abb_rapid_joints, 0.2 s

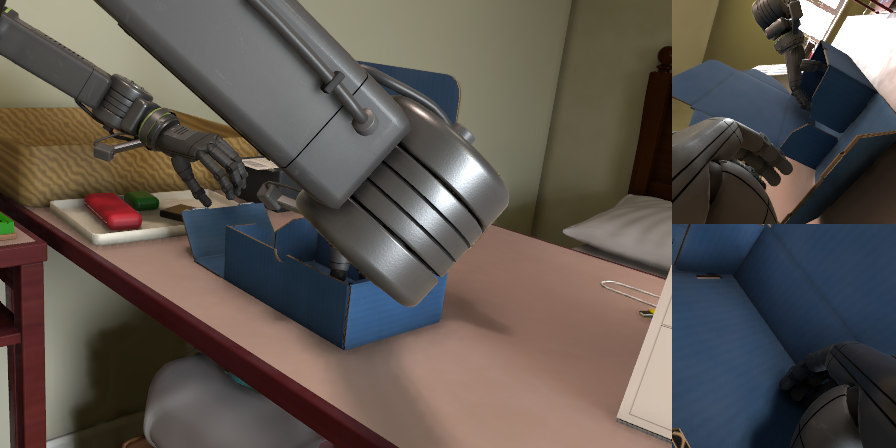R joints 46 28 -75 95 23 -58 50, 514 -29 814, 1 0 -100, 92 39 1, 66, tips 12 0 104, 18 78 105, 3 78 105, -11 79 102, -23 80 90. L joints 44 69 -76 91 163 -32 -129, 494 262 871, 45 -32 -83, -17 88 -44, 46, tips 13 -10 105, 18 -69 106, 3 -68 105, -11 -69 102, -23 -70 92. Torso joints 762. Base. Camera -1 -614 1124, 61 74 -27, 79 -61 10
T_ROB_R: MoveAbsJ [46.0,27.9,-75.4,95.2,23.3,-58.4,49.6], vmax, fine, tool0;
T_ROB_R: g_MoveTo 65.8;
T_ROB_R: Set_thumb [12.3,-0.1,104.3];
T_ROB_R: Set_index [17.9,78.4,105.1];
T_ROB_R: Set_middle [3.5,78.1,105.1];
T_ROB_R: Set_ring [-10.6,78.8,102.1];
T_ROB_R: Set_little [-23.1,79.9,89.8];
T_ROB_L: MoveAbsJ [44.0,69.0,-76.3,90.9,163.2,-31.9,-128.6], vmax, fine, tool0;
T_ROB_L: g_MoveTo 45.5;
T_ROB_L: Set_thumb [12.6,-10.1,104.6];
T_ROB_L: Set_index [17.7,-68.5,105.6];
T_ROB_L: Set_middle [3.2,-67.9,105.5];
T_ROB_L: Set_ring [-10.9,-69.1,102.2];
T_ROB_L: Set_little [-23.0,-70.2,92.2];
Set_torso [762.4];
Set_base [0.0,0.0,0.0];

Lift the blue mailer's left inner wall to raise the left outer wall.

T_ROB_R: MoveAbsJ [45.8,27.6,-75.6,94.0,23.8,-57.8,49.3], vmax, fine, tool0;
T_ROB_R: g_MoveTo 67.4;
T_ROB_R: Set_thumb [14.2,0.7,104.6];
T_ROB_R: Set_index [18.0,78.1,105.0];
T_ROB_R: Set_middle [3.6,82.9,106.2];
T_ROB_R: Set_ring [-10.6,79.0,102.1];
T_ROB_R: Set_little [-23.1,80.0,90.0];
T_ROB_L: MoveAbsJ [42.2,67.1,-74.9,89.9,162.1,-31.1,-128.7], vmax, fine, tool0;
T_ROB_L: g_MoveTo 36.2;
T_ROB_L: Set_thumb [12.6,-14.5,104.6];
T_ROB_L: Set_index [17.8,-64.0,105.6];
T_ROB_L: Set_middle [3.2,-63.6,105.4];
T_ROB_L: Set_ring [-10.9,-64.6,102.2];
T_ROB_L: Set_little [-23.1,-67.7,92.2];
